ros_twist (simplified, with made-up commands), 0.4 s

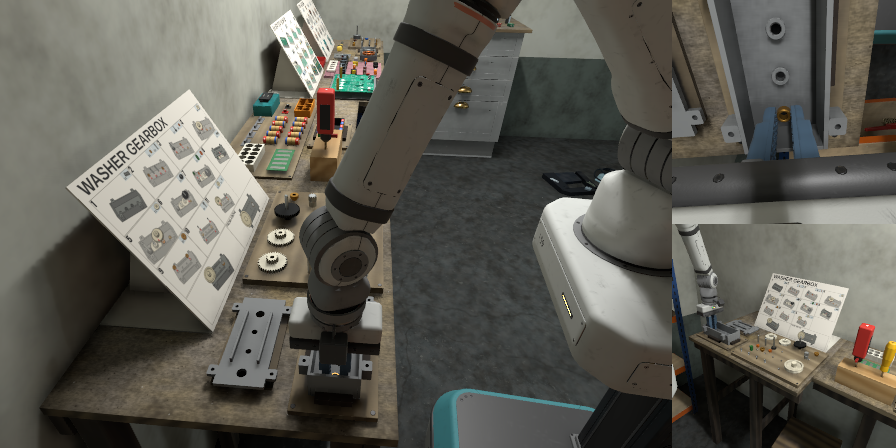R 485 233 23, 0 0 -100, -100 -8 0, 13. Base. Camera 429 581 517, 13 -81 -57, -99 -17 1

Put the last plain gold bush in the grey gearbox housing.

twist: {linear: {x: 0.000, y: 0.000, z: -0.006}, angular: {x: 0.00, y: 0.00, z: 0.00}}
gripper: {position: 0.028}
cmd_vel: {linear: {x: 0.000, y: 0.000}, angular: {z: 0.000}}
